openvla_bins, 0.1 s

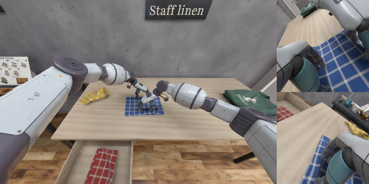R 66 146 784, -1 78 63, -100 2 -3, 55, tips 21 21 153, 30 96 155, 6 96 154. L 37 52 894, 0 77 63, -100 3 -3, 55, tips 21 -20 153, 30 -95 155, 6 -96 154. Base. Head 0 40. Camera 1457, 0 -76 -65

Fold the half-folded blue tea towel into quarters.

127 129 129 128 128 128 118 128 128 128 128 128 128 128 128 128 131 130 128 129 128 129 118 128 128 128 128 128 128 128 128 128 128 128 128 128 128
